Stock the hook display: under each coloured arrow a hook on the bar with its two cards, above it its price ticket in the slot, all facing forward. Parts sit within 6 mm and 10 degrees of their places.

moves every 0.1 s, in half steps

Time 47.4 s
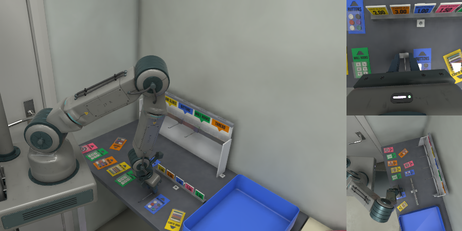C529 R498717477525592530577499436025e491576448

hold
R500490500
R500472500
R502452504
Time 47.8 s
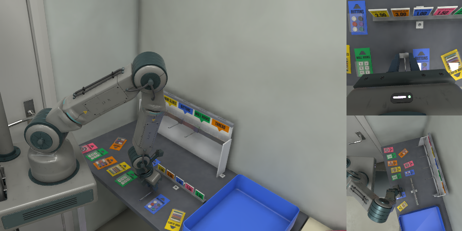C529 R498713477525592530577499436026e489574447

R510434511498502499500
R526432526497504498500
R547440549493504496500
R566446568493506493500
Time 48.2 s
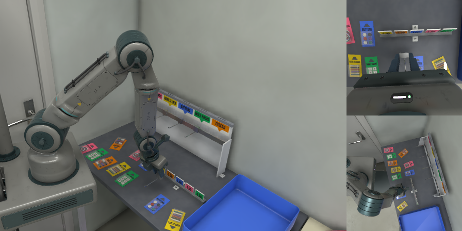C529 R506699485528592526575495434026e478560452

R575446576493506493500
R580442575492506495500
R585440571493504496500
R589440566497504498500
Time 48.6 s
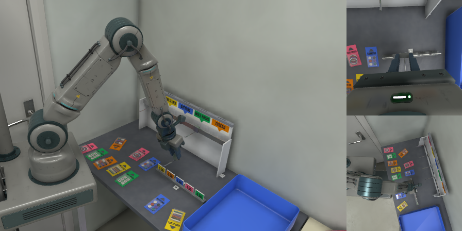C529 R523686502532592520572490432026e468555467

R592440561
R593438555499502502500
R597436549502502504500
R595436544504500505500
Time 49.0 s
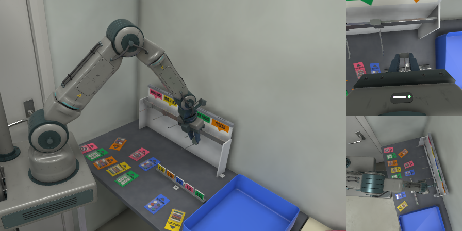C529 R543672514531593520571492431026e468557472

R596438535506498509500
R588452530506498509500
R573474527507498507500
R553498524
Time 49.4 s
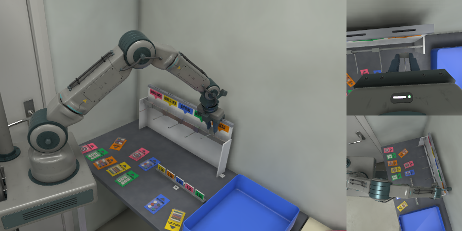C529 R561663521524594525573499431026e477564470

R534518521502500501500
R518522516
R507512507
hold
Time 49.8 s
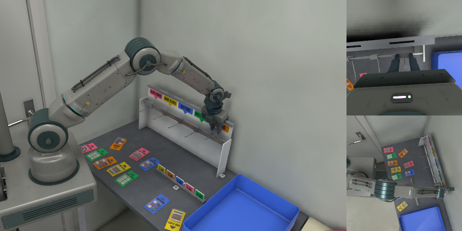C529 R564667523524594525573499431026e482570472

hold
hold
R500502500
R498504499
R498508499
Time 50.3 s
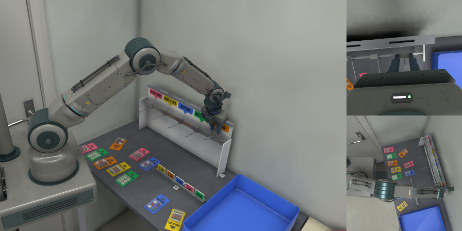C529 R564667523524594525573499431026e482570472

R497510501
R497510501
R498510499
R500510500
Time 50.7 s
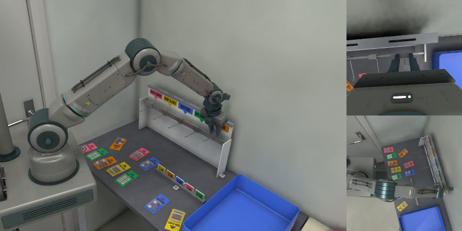C529 R564669523524594525573499431026e482571473

R500510500
R500510500
R500510500
R500510500
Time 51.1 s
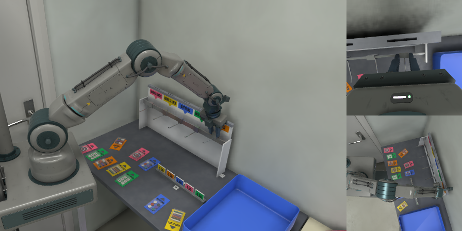C529 R564671523524594525573499431026e483572473

R500510500
R498510499
R498510499
R501508498
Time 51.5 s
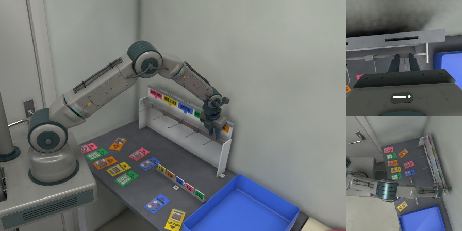C529 R564674523524594525573499431026e484573473

R501508498
hold
R500506500
hold
hold
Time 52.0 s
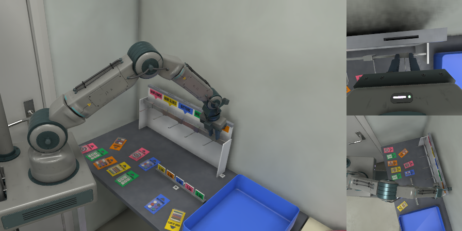C529 R564674523525594525573499432026e484573473

R500504500499500502517
hold
hold
hold
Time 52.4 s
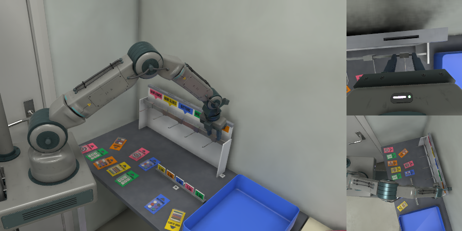C529 R564675523524594525573500432042e484574473

R498494496
R491480492
R473472487499500502512
R448476488496500502500
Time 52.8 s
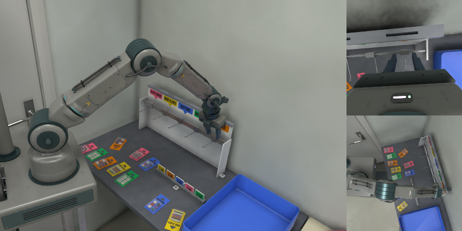C529 R561671522523594525573500432054e482570472

R421490490491498506500
R396506496489498510500
R381518500486496510500
R377524503486496510500
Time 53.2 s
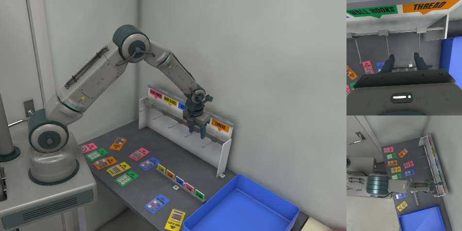C529 R540672520518597518574499433055e471560474

R377528507485496512500
R380532514484496514500
R382538522484496514500
R386542527484496514500
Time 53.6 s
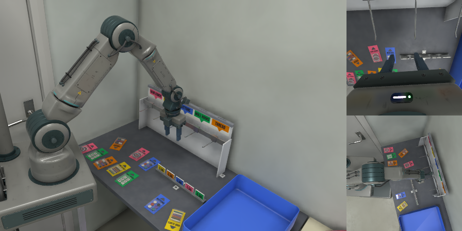C529 R513679523509599507576498435055e462556482

R390548535484496514500
R395554542484496514500
R401560551483496515500
R411564557484494514500
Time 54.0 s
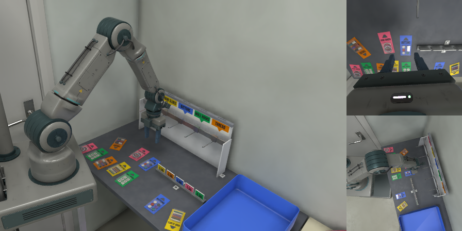C529 R490691532498600495578498438055e457562496

R425572554486494515500
R443580545487496513500
R466576531489498510500
R483560515494498506500
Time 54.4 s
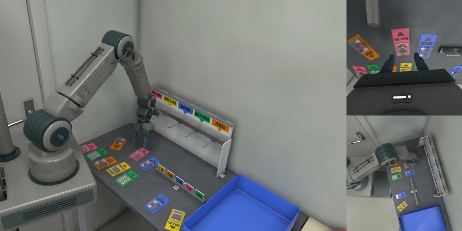C529 R477708542490598484580499441055e457577511

R495536504498498503500
hold
hold
R500500500
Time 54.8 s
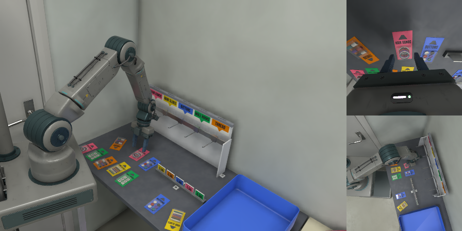C529 R476712543489598483581499441055e458581513

hold
R500504500
R500512500
R500522500502502501500
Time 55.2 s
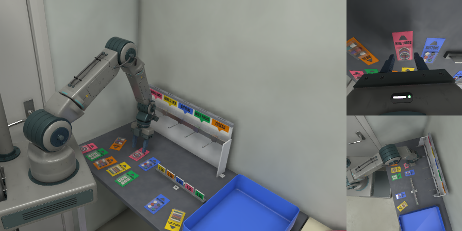C529 R476714543488598483581500441055e459582514

R502528501
R502526501
R500524500
R500516500500500500497
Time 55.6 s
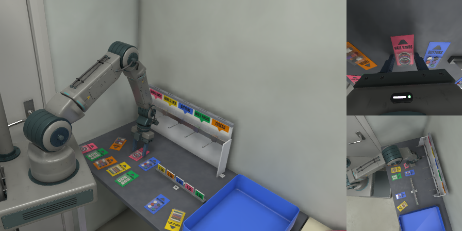C529 R477720543488598484580500441052e460586515

hold
R500500500501500498497
hold
R500500500500500500497
